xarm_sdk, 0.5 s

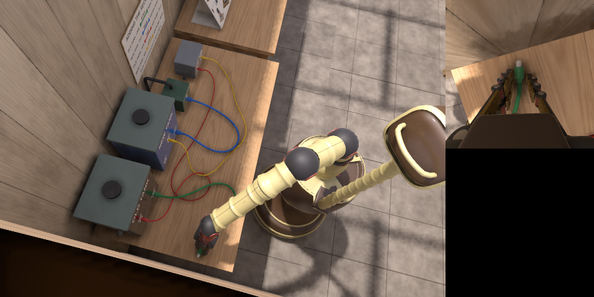R 393 609 29, 0 26 -97, 100 -3 0, 30. Base. Camera 347 668 1454, 11 -35 -93, -90 -43 5
arm.set_servo_cartesian([392.9, 609.0, 29.1, -179.8, -15.0, 88.3])
arm.set_gripper_position(190)
base.move(0.0, 0.0, 0.0)

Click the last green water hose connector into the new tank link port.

arm.set_servo_cartesian([392.3, 608.7, 24.5, -179.9, -15.1, 88.4])
arm.set_gripper_position(0)
base.move(0.1, 0.0, 0.0)
